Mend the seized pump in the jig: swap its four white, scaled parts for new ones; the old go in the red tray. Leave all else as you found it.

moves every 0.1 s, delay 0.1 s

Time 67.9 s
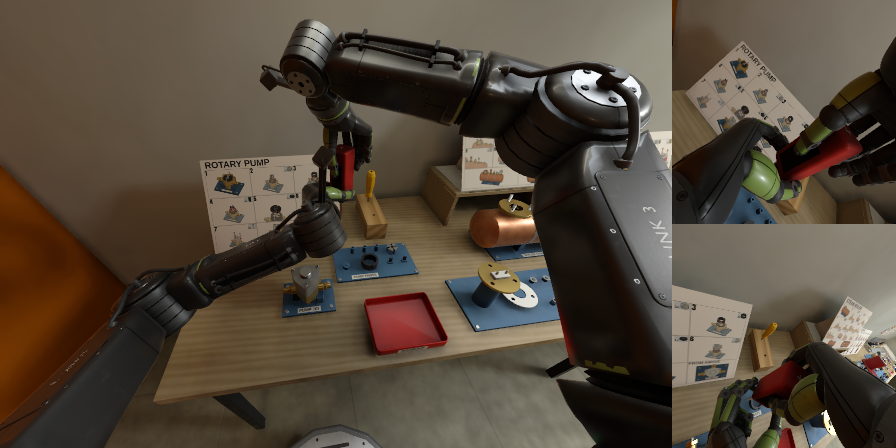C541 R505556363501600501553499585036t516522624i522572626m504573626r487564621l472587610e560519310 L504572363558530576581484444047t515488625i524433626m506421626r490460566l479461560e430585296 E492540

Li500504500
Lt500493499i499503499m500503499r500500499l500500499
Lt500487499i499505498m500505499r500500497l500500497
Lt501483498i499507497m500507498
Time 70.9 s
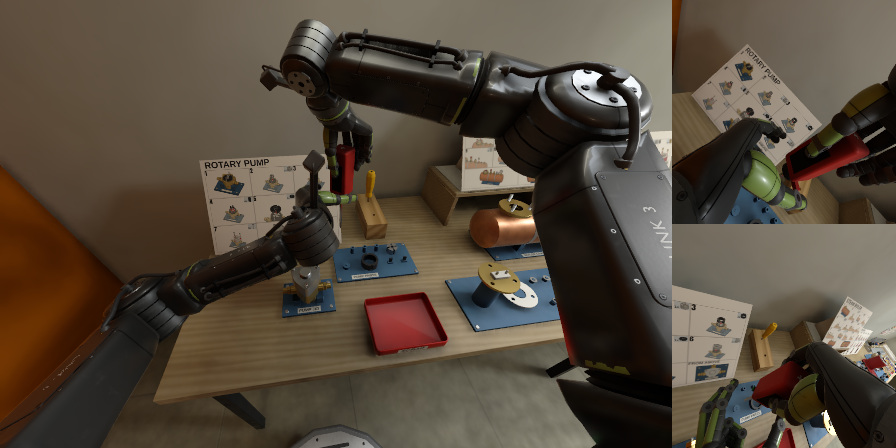C541 R505557363501600501553499585036t516522624i522572626m504573626r487564621l472587610e560519310 L497572355558531575581484443091t515507624i524401626m507400625r490460564l478460558e424586294 E492540

L470504476496511512500l501501502e457494485
R502499502500498500500 L466506482493516517500e449489480
R507501509500495500500 L467507488492519520500e450482478
R516505520500490500500 L470509491492520521500e454478477
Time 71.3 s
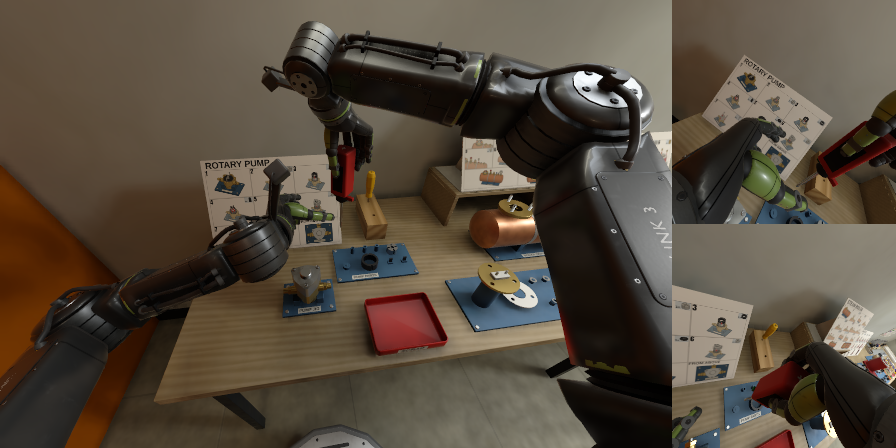C541 R507557365501600501550499587036t516522624i522572626m504573626r487564621l472587610e562520310 L485576348563551559570496428092t515507624i523400625m507400625r491460566l479461560e405582286 E492540

R526508533501485500500 L472509493492520521500
R532510541501481500500 L473508493492520522500
R534512545500478500500 L473508493492521522500
R535512546501478500500 L472509493492521521500
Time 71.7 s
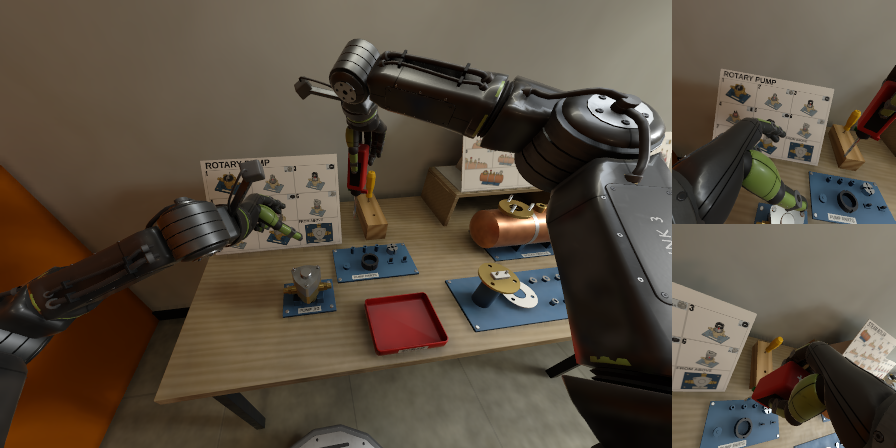C541 R519563383501600501524499597036t516522624i522572626m504573626r487564621l472587610e572527312 L472581344556576532544505410092t515507624i523400625m507400625r491460566l479461560e389572276 E492540

R535511545501478500500 L472509493492520521500
R533512543501478500500e506519504 L476509492493521521500
R530514540502480501500e498518506 L483510492495523520500
R522516530502485501500 L493510493497524518500
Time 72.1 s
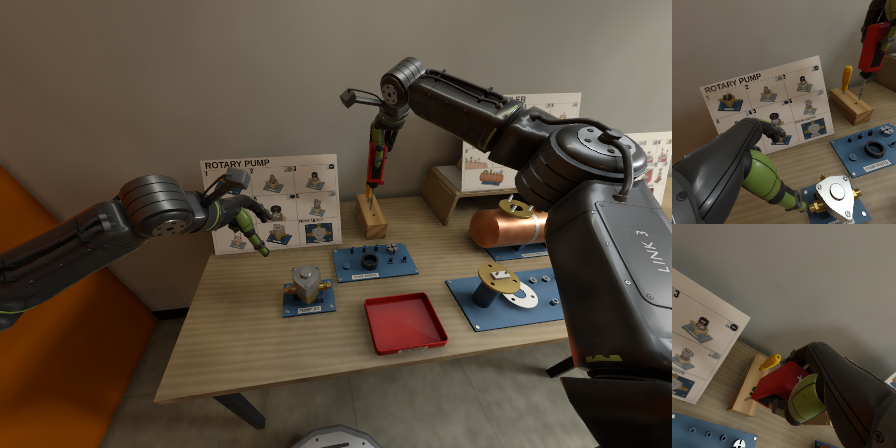C541 R533569402501600502492498600036t516522624i522572626m504573626r487564621l472587610e576535314 L461586340536593508511504401092t515507624i523400625m507400625r491460566l479461560e384565271 E492540

R510518514 L504510494499525516500
R502515503501498500500 L515509495501527513500e507496510
R500507499 L524508495503528510500
R500501498 L529507495504529508500
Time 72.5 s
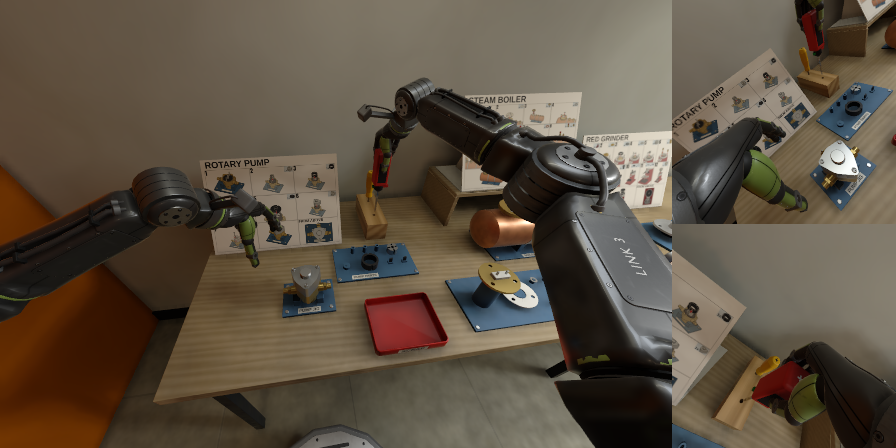C541 R536576406501600503486498599036t516522624i522572626m504573626r487564621l472587610e576540315 L466591338517599498470503405092t515507624i523400625m507400625r491460566l479461560e387564275 E492540

L531508495503529508500
L532510495503529508500
L531513495504528507500
L525517496503523506500
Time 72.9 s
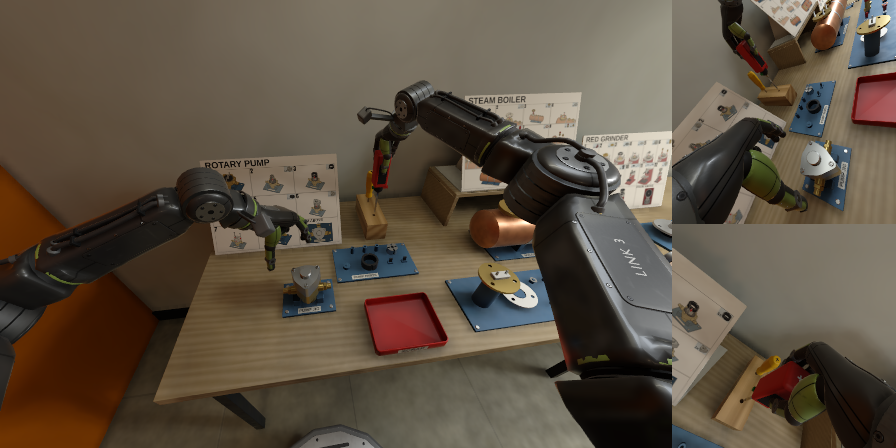C541 R536576406501600503486497599036t516522624i522572626m504573626r487564621l472587610e576540315 L479597336504600498432501427092t515507624i523400625m507400625r491460566l479461560e395566283 E492540

L516521497502516504500
L508521497501509502500
L503515498501503500500
L500508499
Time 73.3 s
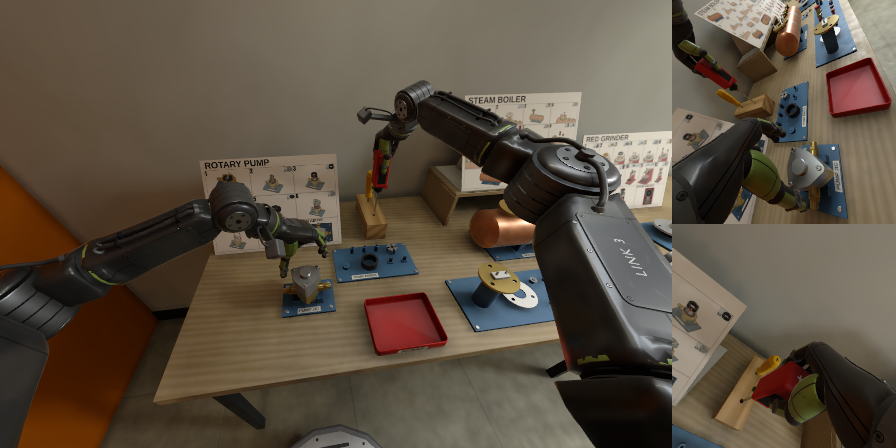C541 R536576406501600503486497599036t516522624i522572626m504573626r487564621l472587610e576540314 L484605336499600500421500439092t515507624i523400625m507400625r491460566l479461560e398570285 E492540

L499503498
Rt504538485
L500499499
hold
hold
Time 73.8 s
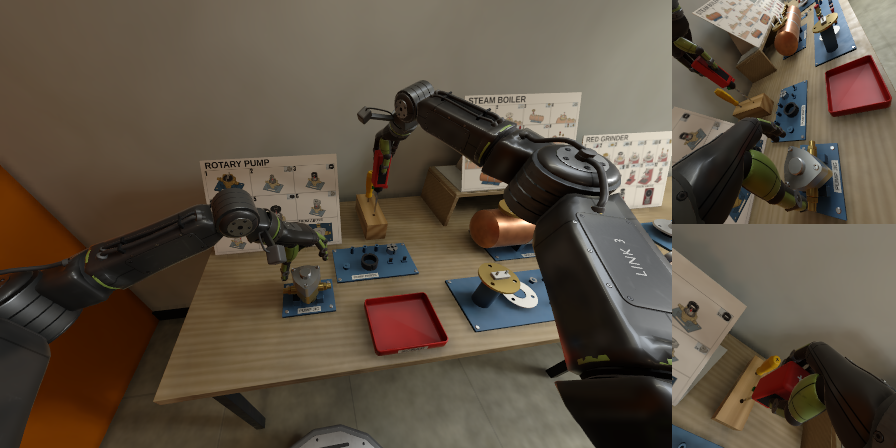C541 R536576406501600503486497599036t516522624i522572626m504573626r487564621l472587610e576540315 L484606336500600500421500439092t515507624i523400625m507400625r491460566l479461560e398570285 E492540

R499498498
R498498497
hold
R499497498
hold
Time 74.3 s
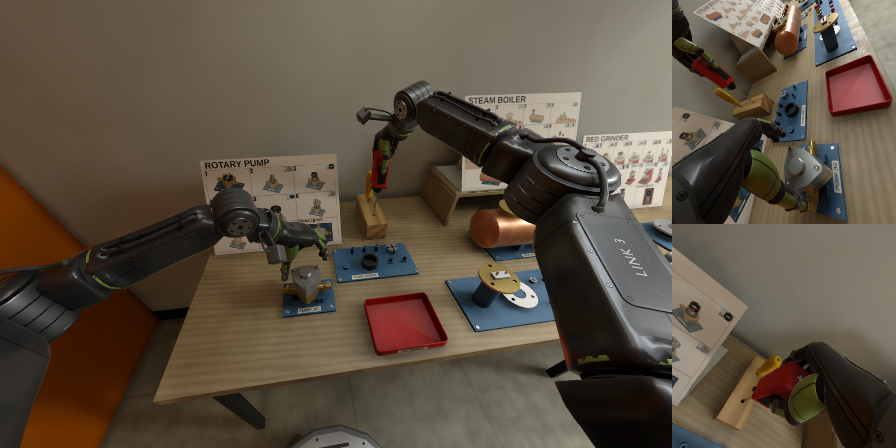C541 R536577406501600503486497599036t516522624i522572626m504573626r487564621l472587610e576540315 L484606336500600500421500439092t515507624i523400625m507400625r491460566l479461560e398570285 E492540

hold
R499502498
R499508497t504537486i499477493r500501501
R500515497
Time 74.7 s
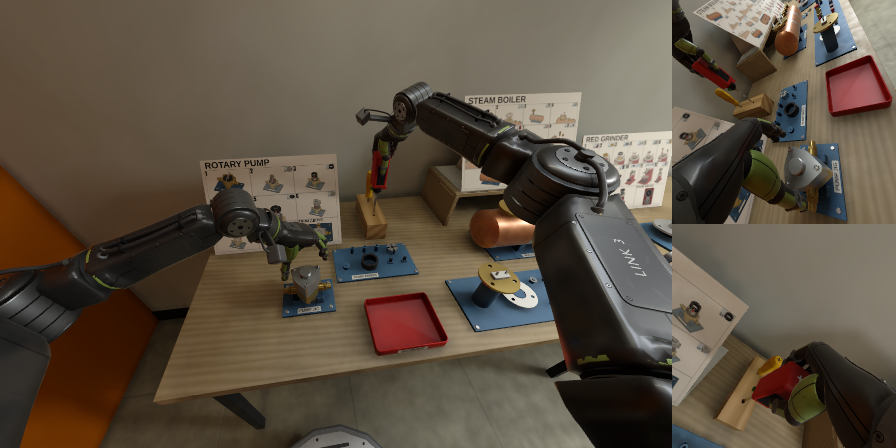C541 R535579406501600503486497599036t516522624i522572626m504573626r487565622l472587610e576541315 L484606336500600500421500439092t515507624i523400625m507400625r491460566l479461560e398570285 E492540

R500519498t504536487i499478494 L500501499
R499526499 L500510499
R499531499 L500519498e500507498
R500524498t503535488m500487496r500499500 L500523498500501500500
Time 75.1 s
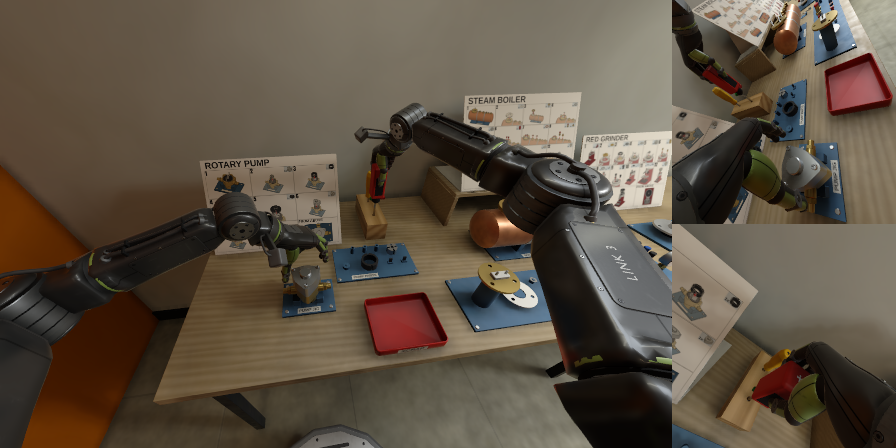C541 R535591406501600503486498599036t516522624i522572626m504572626r487565622l472587610e578547315 L484611336500600500421500439092t515507624i523400625m507400625r491460566l479461560e398572284 E492540

R500513498 L501521498
R500504498 L501513498
Rt503534488 L500503498
hold
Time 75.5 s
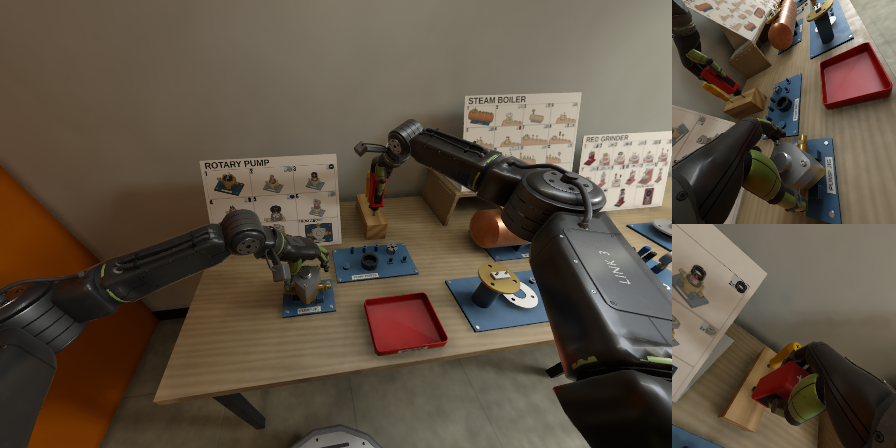C541 R535595406501600503486497599036t516522624i522572626m504572626r487565622l472587610e579549315 L484617335500600500420500439092t515507624i523400625m507400625r491460566l479461560e398575283 E492540

Rt502527492i499483496m501490497 Lt500494500i500505500m500505500
R499498499t501509498i500494499m500497499l500501500
Rt500499500i500501500m500501500r500501500 Lt500495500i500504500m500505500
Rt500497500i500503500m500503500r500504500l500503499 Lt500495500i500504500m500505500
Rt500496500i500505500m500505500r500506500l500505498 Lt500495500i500504500m500505500
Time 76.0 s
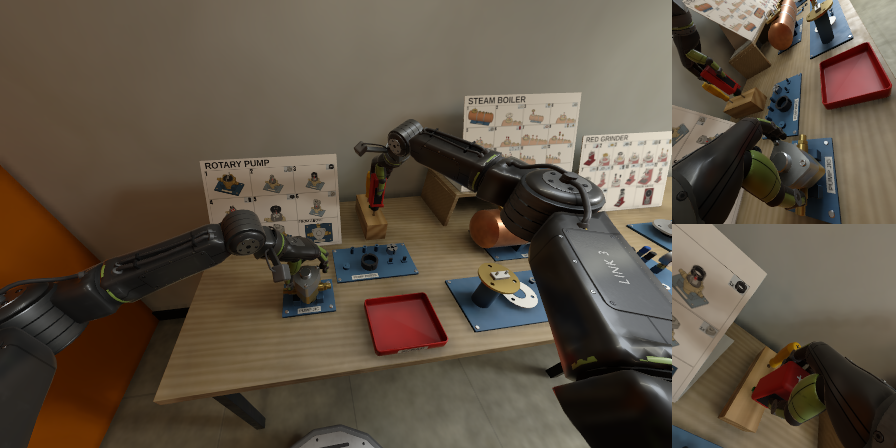C541 R535595406501600503486497599040t516519624i522574626m504574626r487565622l472588610e579549315 L484617335500600500420500439080t515501624i523405626m507406625r491460566l479461560e398575283 E492540

Rt499490499i500510499m500510499r500514500l500509497 Lt500495500i500504500m500505500
Rt499492500i500506499m500506499l500506498 Lt500495500i500504500m500505500
Rt499496500r500510499l500501500 Lt500495500i500504500m500505500
Ri499499500m500499500l500496502 Lt500495500i500504500m500505500
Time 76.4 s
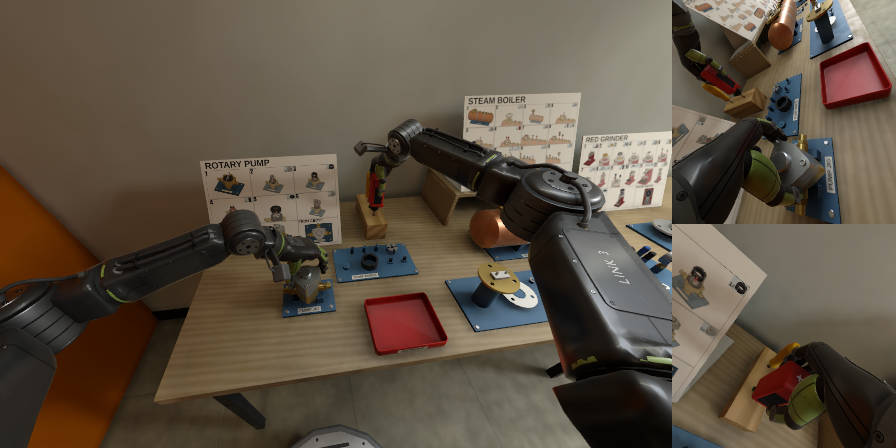C541 R535595406501600503486497599057t516511624i522582625m504582625r487579622l472596607e579549315 L484617335500600500420500439068t515495624i523411626m507412625r491460566l479461560e398575284 E492540

Rt500501500l501493502 Lt500501500i500504500m500499500
R500499498t500501500l500493502 Lt500493500i500503500m500503499
Rl500495501 Lt501478498i499509500m500510498r500499498l500500498
Lt502465494i499515499m500517497r500500497l501500497
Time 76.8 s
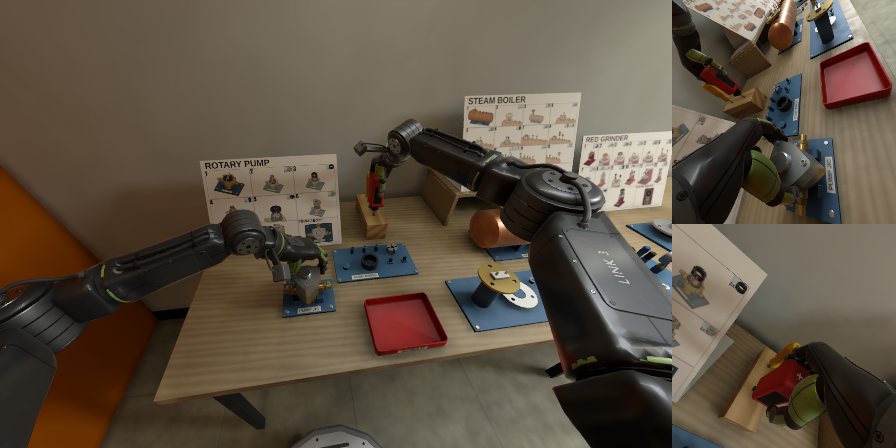C541 R535595406501600503486497599055t515512624i521581625m504581625r487582621l472587609e579549315 L484617335500600500420500439064t515492624i524413625m506414625r491460565l479461559e398575283 E492540

Rl500498500 Lt503463493i499517499m500517497
Rl500498500 Lt503462492i498520498m500519496r499500497l501499497
Rl500498500 Lm500519496r499500497
Lr500500497l500500498
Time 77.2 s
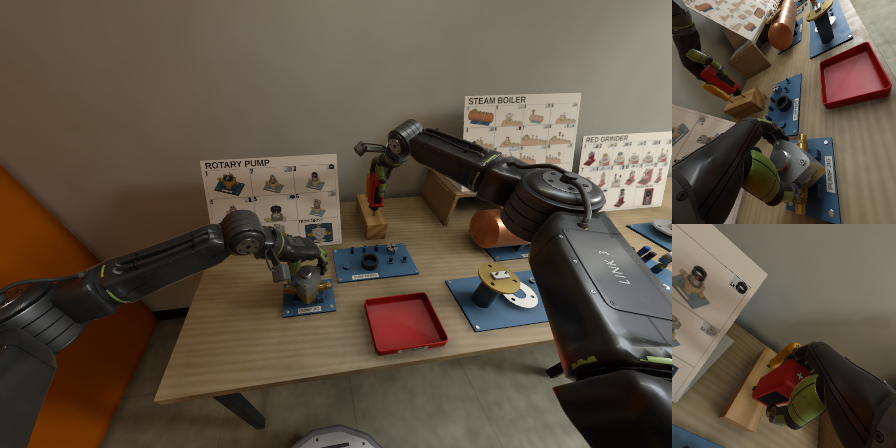C541 R535595406501600503486497599055t515512624i521581625m504581625r487582621l472585609e579549315 L484617335500600500420500439060t515490624i525415626m505416625r490460562l479461556e398575283 E492540

Lr500499497l500500498
hold
Lm502518496r500499497l500499498
hold
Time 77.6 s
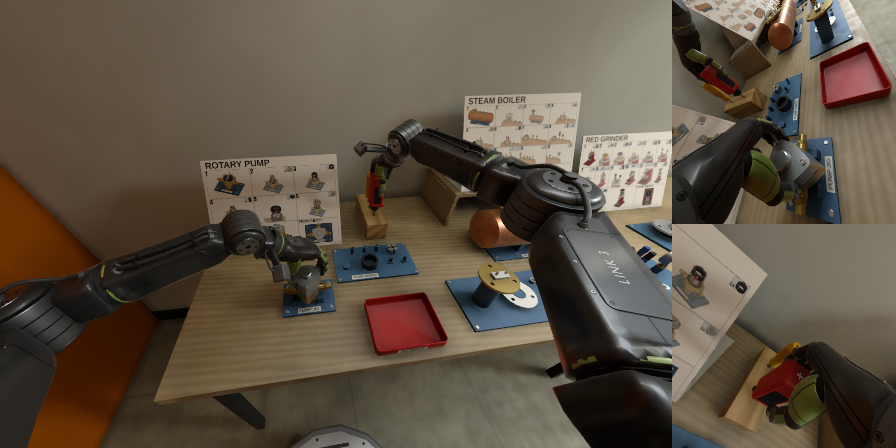C541 R535595406501600503486497599055t515512624i521581625m504581625r487582621l472584609e579549315 L484617335500600500420500439059t515490624i525415626m504417625r490459559l479460553e398575283 E492540

hold
L501499500r500499499l500499499
hold
hold
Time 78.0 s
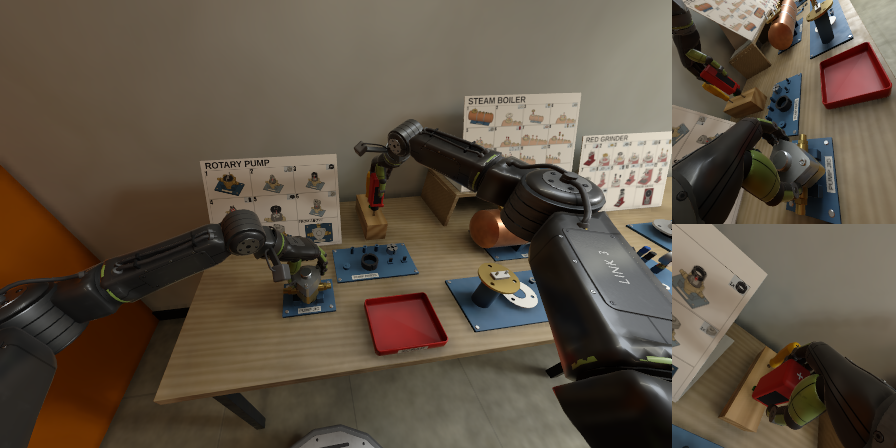C541 R535595406501600503486497599055t515512624i521581625m504581625r487582621l472584609e579549315 L484617336500600500420500439059t515490624i526415626m505417625r490458557l478459552e399575284 E492540

R500494499t500494500i500506500m500506500r500506500l500506500 L501489499t503462491r499499499l500499499
R500487499l501504500 L501480499
R500476498 L501474499i496520497
R500467497501499499500l500501500e495485500 L500473499
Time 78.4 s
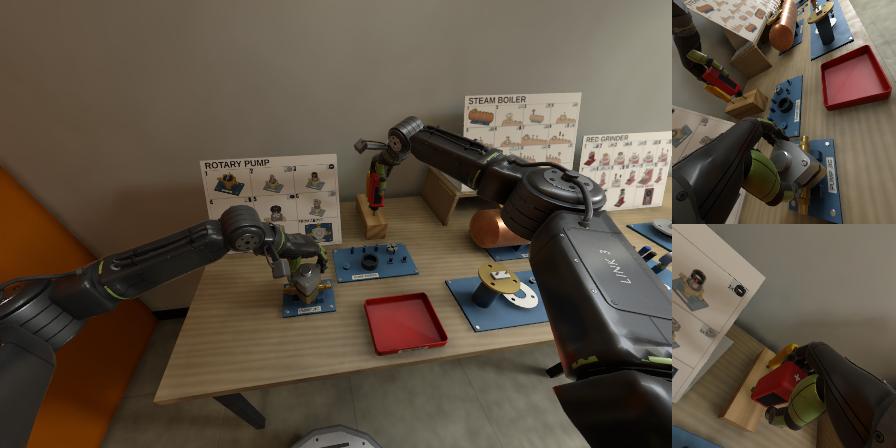C541 R535591406501600503486498599065t515507624i521586625m504586625r487587621l473588609e578547315 L484613335499600500420500439059t515490624i526415626m505417625r490457556l478458551e398572284 E492540

R498463494500498500500e495480498 L500471499
R495463489500496500500e499483497 L497474501
R487471473500488500500e512489495 L484482510
R479482458499481500500e524493489 L468490521
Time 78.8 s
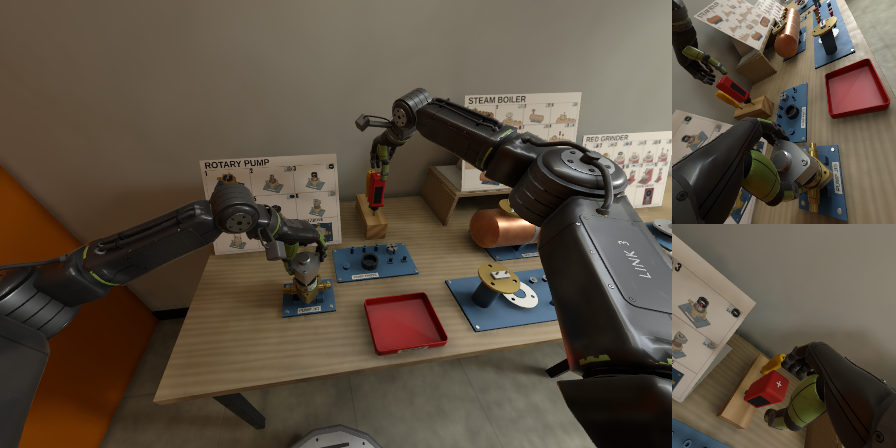C541 R533576402501600503480497598066t515506624i521587625m504587625r487588621l472590609e581539313 L483602336500600500420500440059t516490624i526415625m505417625r490457556l478458551e397568285 E492540

R475497451499479500500 L457498528
R474510450499478500500 L452504532
R476522453499479500500 L453511532
R478530456498481501500 L458517528500499500500
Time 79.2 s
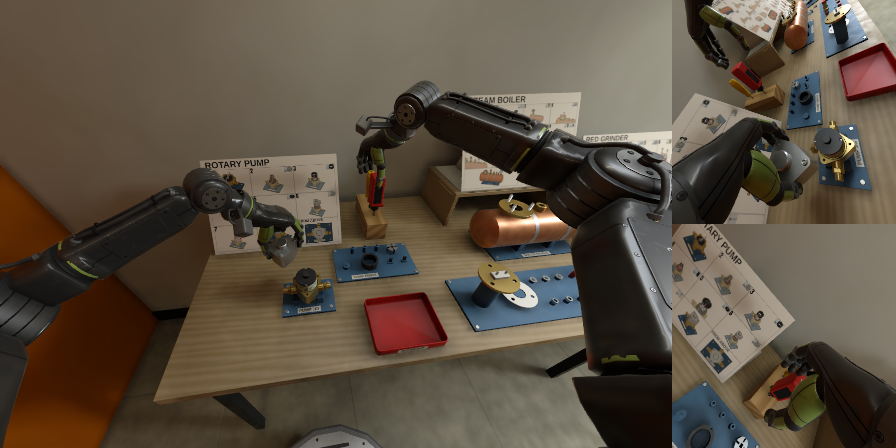C541 R523577382501600503450498587066t515506624i521587625m504587625r487588621l472590609e592541309 L464603350500600500421500439059t516490624i526415625m505417625r490457556l478458551e393569281 E492540

R480532458498482501500 L473529518e500511497
R482530461499483500500 L487539508e502514498
R486522471499488500500 L497544501t502463491i495520497m502517496e504518498
R491514481499492501500 L500543499e505520498
